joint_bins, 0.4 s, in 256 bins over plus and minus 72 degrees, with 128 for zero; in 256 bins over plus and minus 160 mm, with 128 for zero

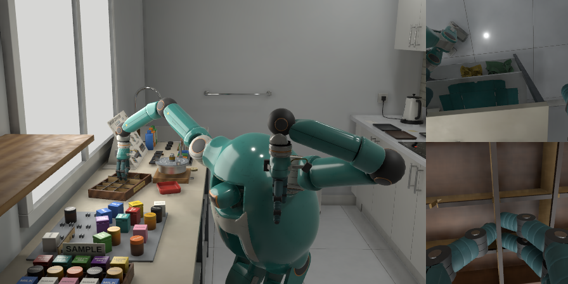R joints 55 124 -106 65 -20 61 72, 137 -781 50, 7 4 -100, 81 58 8, 0, tips 0 -6 145, 12 9 146, -12 9 146. L joints 126 117 -71 129 -53 109 88, 267 360 272, -1 0 -100, 76 65 0, 126, tips 0 75 145, 12 -74 147, -12 -74 147. Torso joints 442. Base. Camera 1132 1156 722, -61 -76 -23, -78 62 0

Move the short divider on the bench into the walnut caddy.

128 126 126 128 130 126 127 0 128 125 130 128 129 129 128 129 129 128 128 128 128 128 128 128 255 128 128 128 128 128 128 128 128 128 128 128 128 128
